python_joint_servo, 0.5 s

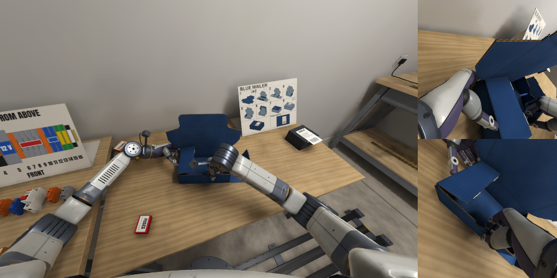R joints 36 19 -56 112 26 -97 51, 454 -17 48, -23 -1 -97, 95 20 -23, 0, tips 17 40 124, 23 53 124, 4 50 124, -12 47 121, -27 51 109. L joints 27 39 -32 87 92 -53 31, 557 133 69, -26 -87 -42, -94 14 30, 96, tips 6 14 120, 21 -102 125, 4 -107 125, -12 -107 122, -28 -102 103. Torso joints 682. Base. Head 0 45. Camera 129 2 616, 71 0 -71, 0 -100 0
right.servo_j([0.637, 0.336, -0.969, 1.958, 0.448, -1.698, 0.891])
right.gripper.move(0.000)
right.move_thumb(0.017, 0.040, 0.124)
right.move_index(0.023, 0.053, 0.124)
right.move_middle(0.004, 0.050, 0.124)
right.move_ring(-0.012, 0.047, 0.121)
right.move_little(-0.027, 0.051, 0.109)
left.servo_j([0.463, 0.685, -0.560, 1.525, 1.614, -0.923, 0.547])
left.gripper.move(0.096)
left.move_thumb(0.006, 0.014, 0.120)
left.move_index(0.021, -0.102, 0.125)
left.move_middle(0.004, -0.107, 0.125)
left.move_ring(-0.012, -0.107, 0.122)
left.move_little(-0.028, -0.102, 0.103)
torso.move(0.682)
base.move(0.000, 0.000, 0.000)
head.move(-0.001, 0.786)

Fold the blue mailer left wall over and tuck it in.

right.servo_j([0.632, 0.334, -0.973, 1.941, 0.444, -1.683, 0.892])
right.move_thumb(0.021, 0.078, 0.102)
right.move_index(0.020, 0.035, 0.115)
right.move_middle(0.005, 0.041, 0.119)
right.move_ring(-0.011, 0.044, 0.119)
right.move_little(-0.028, 0.051, 0.109)
left.servo_j([0.419, 0.725, -0.581, 1.631, 1.485, -0.799, 0.649])
left.gripper.move(0.088)
left.move_thumb(0.016, 0.008, 0.123)
left.move_index(0.021, -0.107, 0.124)
left.move_middle(0.004, -0.107, 0.126)
left.move_ring(-0.013, -0.107, 0.122)
left.move_little(-0.028, -0.104, 0.102)
